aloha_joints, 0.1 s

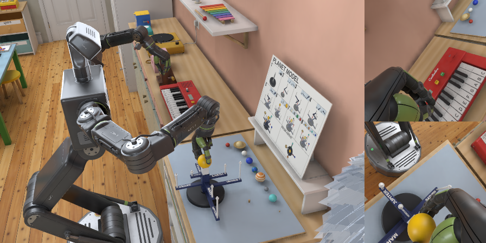R joints 109 68 -99 101 108 -94 -69, 411 -366 960, 10 -45 -89, -19 87 -46, 46, tips 15 16 124, 24 77 125, 6 77 125, -10 40 63, -21 39 57. L joints 131 86 -109 125 95 -71 16, 390 312 1015, 0 0 -100, -91 42 0, 0, tips 15 -43 124, 24 -51 125, 5 -51 125, -10 -41 61, -22 -40 55. Torso joints 344. Base. Camera 134 -1364 1802, 17 82 -54, 97 -23 -5
[2.293, 1.504, -1.911, 2.175, 1.660, -1.232, 0.271, 0.00, 0.015, -0.043, 0.124, 0.024, -0.051, 0.125, 0.005, -0.051, 0.125, -0.010, -0.041, 0.061, -0.022, -0.040, 0.055, 1.895, 1.187, -1.726, 1.755, 1.880, -1.635, -1.207, 0.48, 0.015, 0.016, 0.124, 0.024, 0.077, 0.125, 0.006, 0.077, 0.125, -0.010, 0.040, 0.063, -0.021, 0.039, 0.057, 0.344, 0.000, 0.000, 0.000]

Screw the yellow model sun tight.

[2.293, 1.504, -1.911, 2.175, 1.660, -1.231, 0.272, 0.00, 0.015, -0.045, 0.123, 0.024, -0.049, 0.125, 0.006, -0.049, 0.124, -0.010, -0.041, 0.061, -0.021, -0.040, 0.054, 1.907, 1.209, -1.737, 1.754, 1.825, -1.561, -0.715, 0.32, 0.015, 0.026, 0.123, 0.023, 0.070, 0.124, 0.006, 0.070, 0.124, -0.010, 0.040, 0.061, -0.020, 0.039, 0.055, 0.344, 0.000, 0.000, 0.000]
